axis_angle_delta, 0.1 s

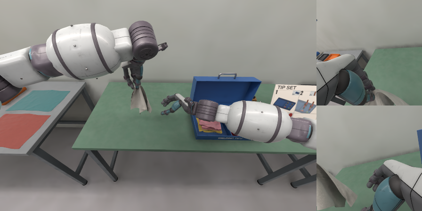R 692 -35 153, 9 78 -62, 99 -10 2, 55, tips 21 20 154, 30 96 155, 6 96 155. L 697 113 310, 1 -1 -100, -69 -72 0, 0, tips 20 -47 154, 30 -62 155, 6 -60 155. Base. Head 0 44. Camera 198 0 646, 72 0 -69, 0 -100 0

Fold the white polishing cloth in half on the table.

right position: -0.1 0.2 0.2; rotation: 0.69 0.06 -0.72 1.4; gripper: 5.6; thumb: 0.0 0.0 0.0
left position: -0.3 0.0 0.1; rotation: 0.00 -0.01 1.00 6.8; thumb: 0.4 -2.7 -1.1; index: -0.1 1.8 -0.7; middle: 0.1 0.7 -0.4
base: 0.0 0.0 0.0
